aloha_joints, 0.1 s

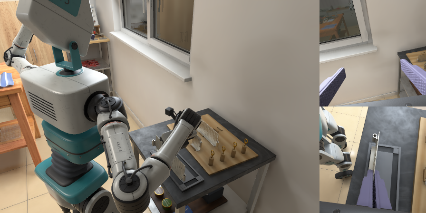R joints 103 130 -95 136 -68 85 -60, 215 -368 93, 18 43 -88, 92 -39 0, 3. L joints 98 83 -32 126 -71 79 25, 377 250 464, 78 -46 -42, -51 -86 -1, 128. Torso joints 394. Base. Camera -376 -754 719, 70 51 -50, 59 -81 0
[1.718, 1.445, -0.552, 2.205, -1.233, 1.387, 0.439, 1.00, 1.796, 2.267, -1.667, 2.373, -1.190, 1.484, -1.044, 0.02, 0.394, 0.000, 0.000, 0.000]

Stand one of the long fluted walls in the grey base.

[1.717, 1.448, -0.552, 2.206, -1.232, 1.386, 0.438, 1.00, 1.780, 2.280, -1.718, 2.374, -1.229, 1.439, -1.073, 0.00, 0.394, 0.000, 0.000, 0.000]
